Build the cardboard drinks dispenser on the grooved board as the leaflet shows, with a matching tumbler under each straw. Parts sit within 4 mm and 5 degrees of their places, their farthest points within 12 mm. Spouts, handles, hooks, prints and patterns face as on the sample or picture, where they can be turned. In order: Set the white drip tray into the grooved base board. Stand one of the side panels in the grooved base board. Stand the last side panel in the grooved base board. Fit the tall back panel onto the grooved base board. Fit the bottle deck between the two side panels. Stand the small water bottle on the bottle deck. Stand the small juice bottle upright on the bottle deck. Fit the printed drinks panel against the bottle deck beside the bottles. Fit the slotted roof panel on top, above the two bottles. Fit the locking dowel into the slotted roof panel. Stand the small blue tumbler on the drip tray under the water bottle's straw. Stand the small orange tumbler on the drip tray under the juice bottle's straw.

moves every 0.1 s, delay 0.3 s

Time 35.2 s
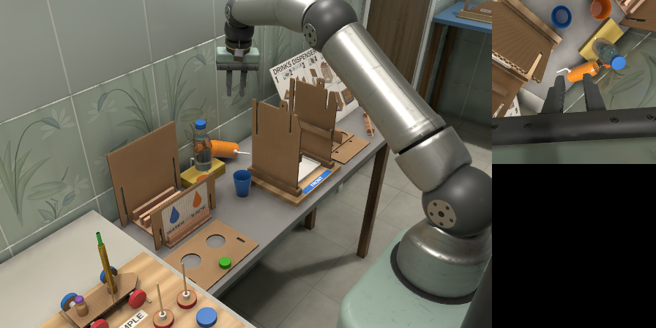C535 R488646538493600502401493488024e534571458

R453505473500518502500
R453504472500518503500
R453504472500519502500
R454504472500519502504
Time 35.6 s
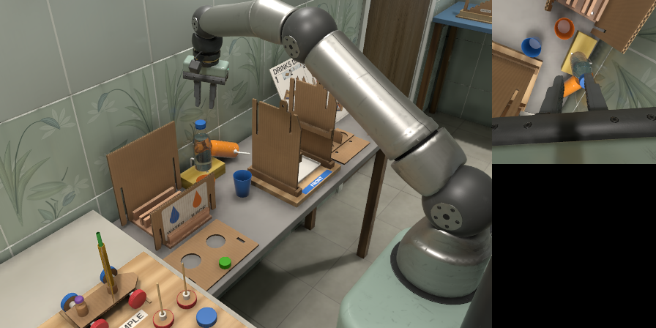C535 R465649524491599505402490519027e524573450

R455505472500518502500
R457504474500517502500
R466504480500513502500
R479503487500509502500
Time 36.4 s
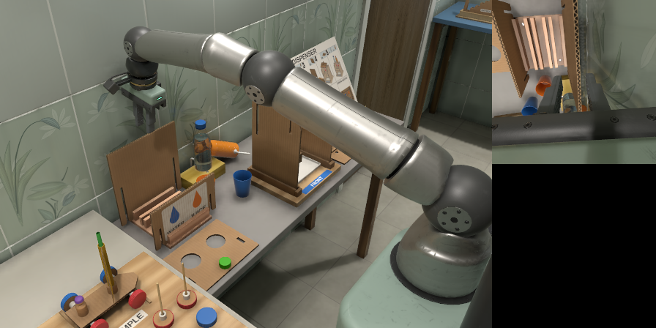C535 R431652503489599509423486562031e507589440

R499502500
R498515502499500499500
R497528503498500498500
R497532503
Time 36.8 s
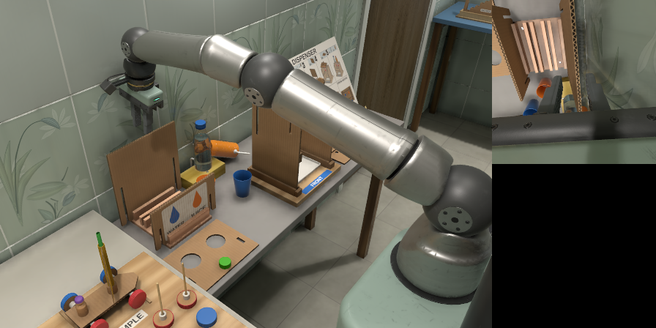C535 R429652502489599510424485564031e507589440

R497526503
R498514501500500500500
hold
R500500500
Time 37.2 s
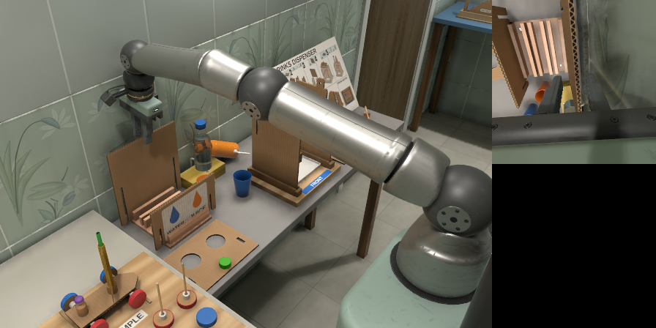C535 R428660503491599508424488564031e505598443

R500500500500500500476
hold
hold
R500500500500500500497
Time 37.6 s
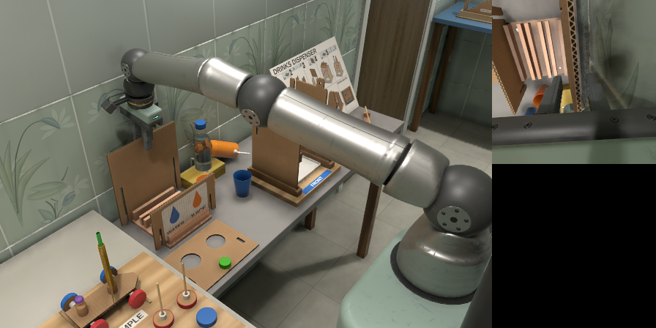C535 R428665504491599508424488564031e505602444

hold
hold
hold
R497500503502500502506
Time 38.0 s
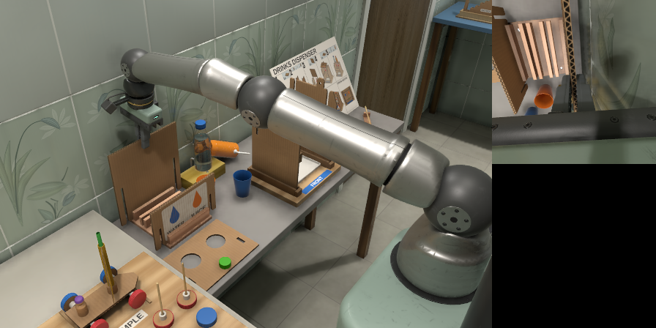C535 R428665503492599507424489564006e505602444

hold
hold
hold
hold
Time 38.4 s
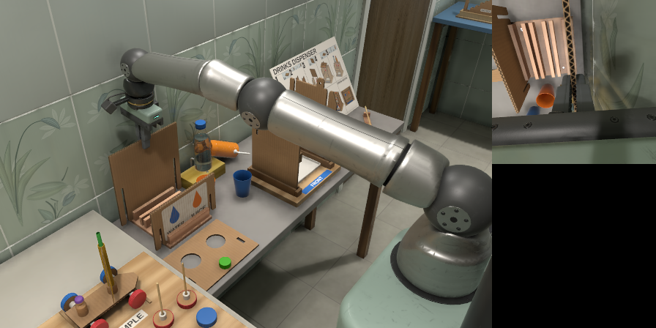C535 R429665503493600506424490564006e505603444

R497492503
R497485503
R500481500501500501500
R504480498499500499500
R508476498
R514471499
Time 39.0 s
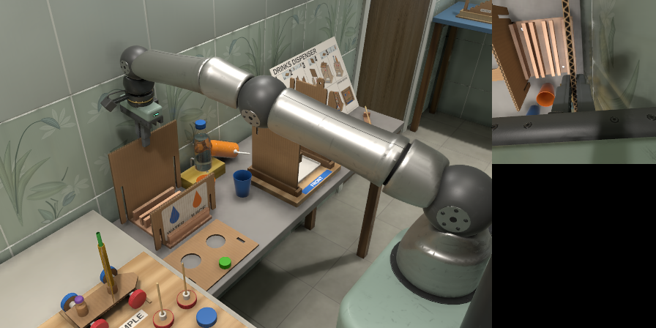C535 R429663503493600506424490564007e505602444

R524464502500500500500
R530460508499500498500
R534458511
R534458512498500498500
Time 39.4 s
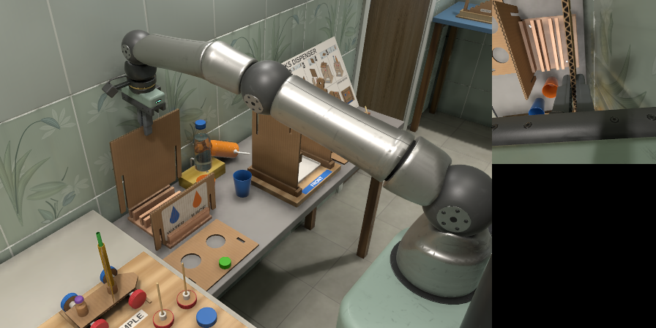C535 R432655502493600505424492564005e507591442

R535458511
R534459512499500498500
R534457511499500498500
R534458512
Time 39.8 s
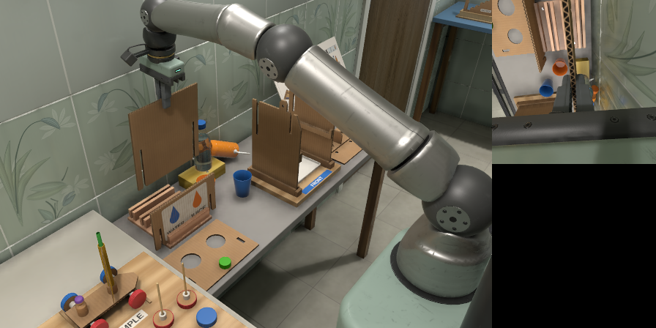C535 R445637505495600504424493564005e514576441

R534458512499500499500
R534458511498500498500
R535460513
R537464515499500499500
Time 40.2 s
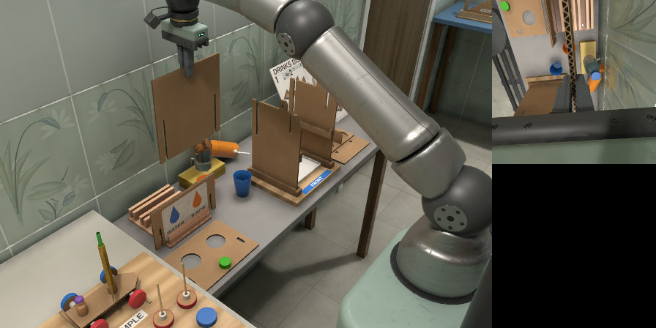C535 R462616511497600502424496564005e523566442

R539471517499500499500
R539481520
R535490519
R528495515
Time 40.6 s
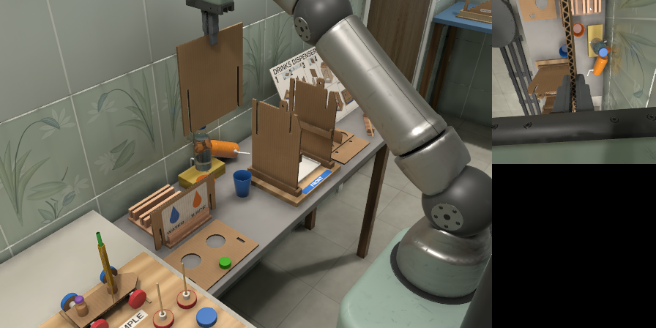C535 R477599517499600500424499564005e530562447

R515499509
hold
hold
hold
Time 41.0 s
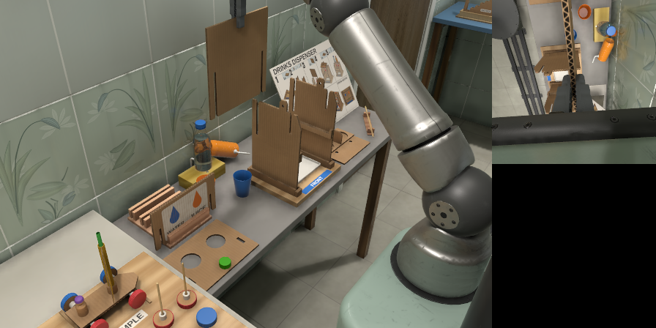C535 R492593525500600500423500564005e537560451

B500499500
R500500500 B500491500
B500477500
B501462500
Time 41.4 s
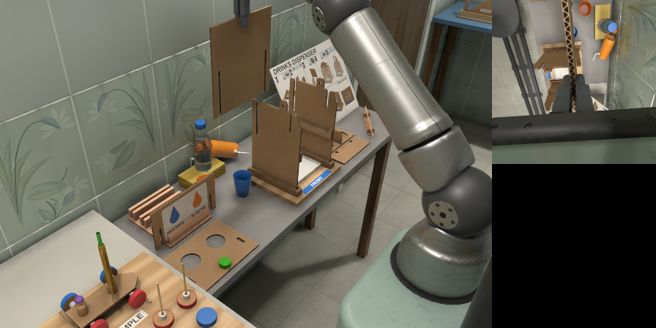C535 R494593526500600500423500564005e538560451

B501451500
B500445500
B500445500
B501450501
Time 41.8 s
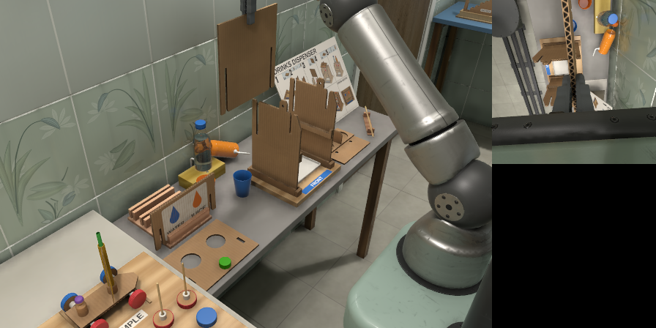C535 R498593530500600500423500564005e543560458

B501460501
B500474500
hold
hold
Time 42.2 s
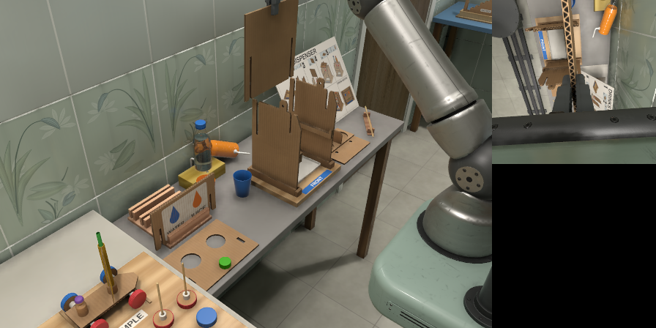C535 R515593551500600500423500564005e559560476

hold
hold
hold
hold
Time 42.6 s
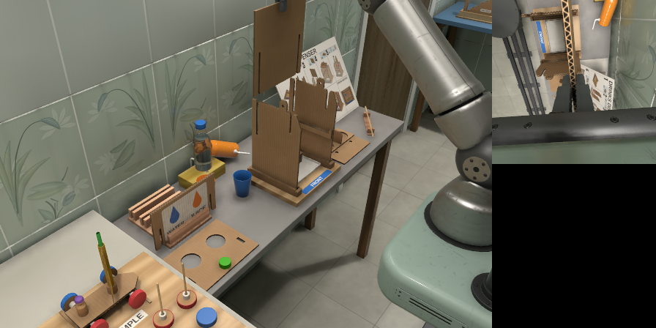C535 R519593556500600500423500564005e563560481

R501511501
R502523502
R501534501
R500540500
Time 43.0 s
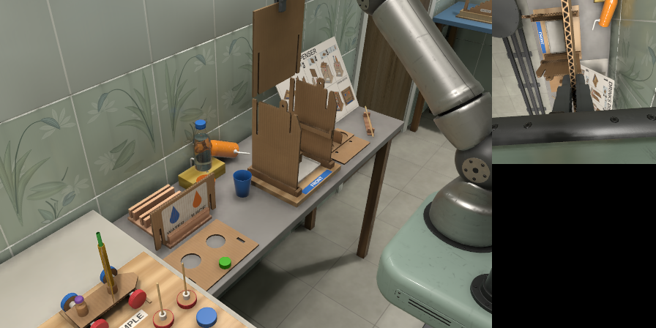C535 R518593555500600500423500564005e563560481

R500546500
R499552501
R499551500
R499547500
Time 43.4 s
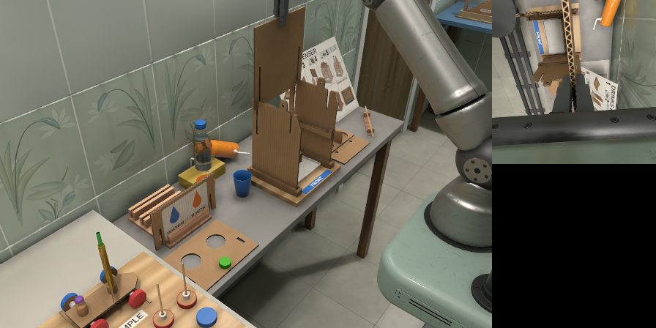C535 R519603556500600501423499564005e563557477

R499542500
R499538501
R500537501
R502539502
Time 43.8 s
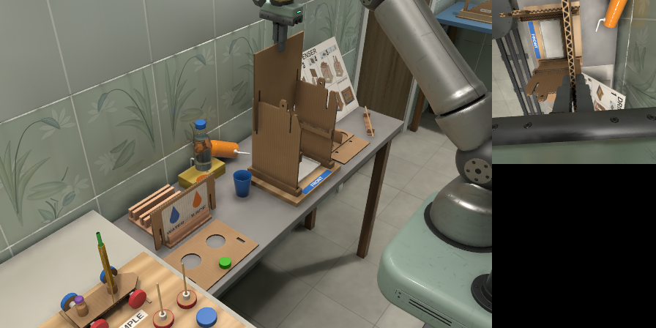C535 R519622556500600501423499564005e561557476

R501541502
R502542503
R502545503
R503544503500501499500
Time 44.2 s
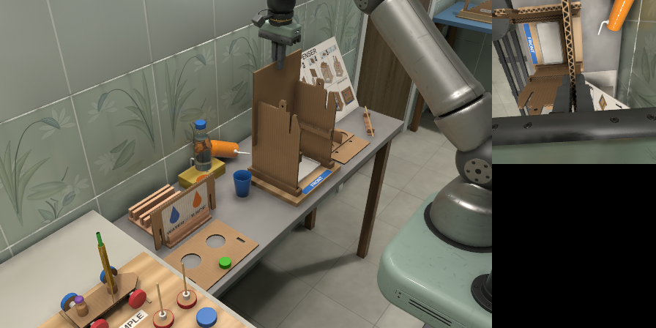C535 R519635555499600500423499564005e560559477

R502538502
R501533500
R500524500
R500514500
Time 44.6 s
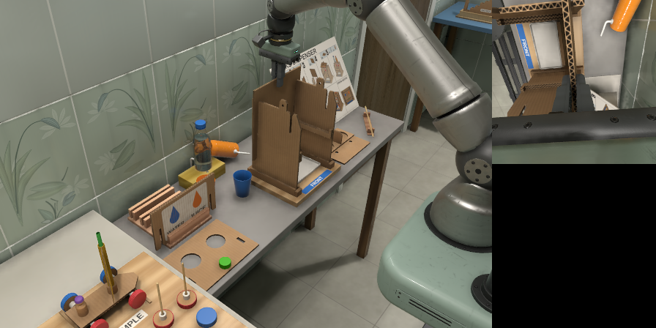C535 R519649556499600500424499565006e558562479

hold
hold
R501500501
R501490501
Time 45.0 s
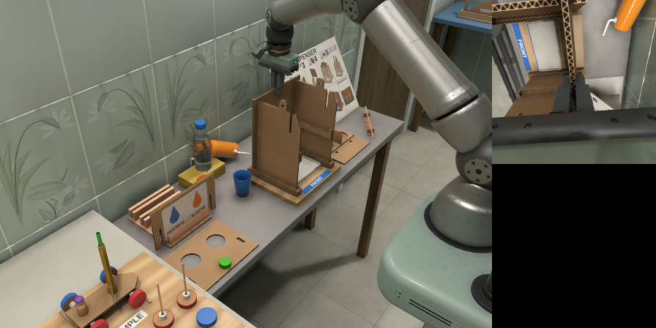C535 R519654556500600502424499565005e556564479

R501480501
R500472500
R500471500
R500471499
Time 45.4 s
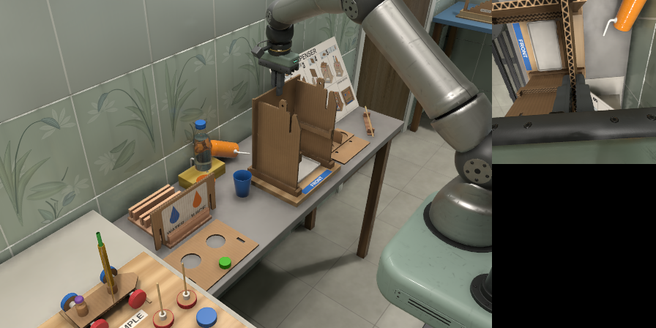C535 R519654556500600500424500565005e557564479

R500470499
R500470500
R501471500
R501473499
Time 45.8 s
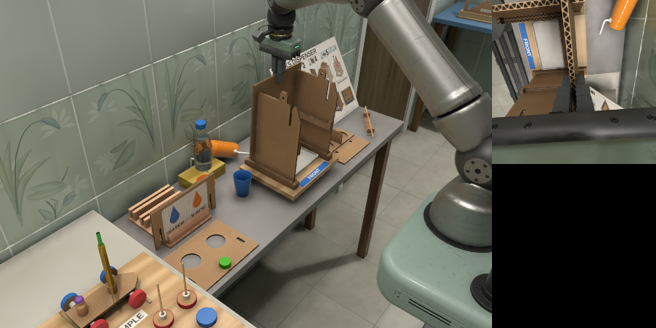C535 R519644556499600501424499565005e559560477

R500474499500500499500
R500473499
R500473500
R500473500
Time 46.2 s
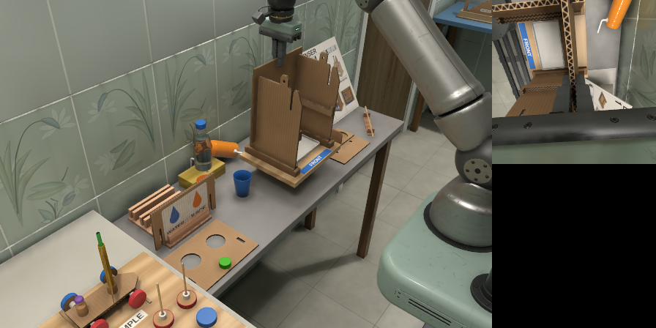C535 R519630556499600500424499565005e560558476

R500473500
R501473499
R501473499
R501473499501500499500
